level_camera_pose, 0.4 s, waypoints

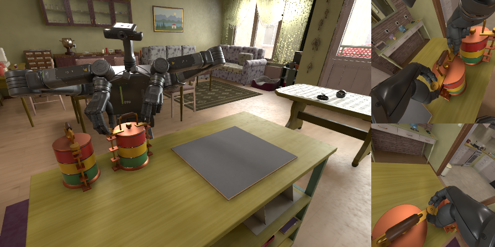R -280 323 622, 20 98 -5, -22 0 -97, 21, tips 15 28 124, 24 65 126, 6 64 126, -10 43 56, -22 42 51. L -162 323 726, -21 98 -1, -3 0 100, 21, tips 14 -29 124, 23 -66 125, 5 -65 125, -10 -42 56, -22 -42 51. Base. Camera 508, 1 43 90, 100 -1 0
R430581405520598495478500403021t500500500i500500500m500500500r500500500l500500500 L460581432479598499497500600021t500500500i500500500m500500500r500500500l500500500 B500500500

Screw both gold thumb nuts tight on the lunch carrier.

R430581405520598507530500405029t500495500i500505500m500506499r500500501l501499500 L460581432482598490450500587030t500505500i500495500m500495500r500501501
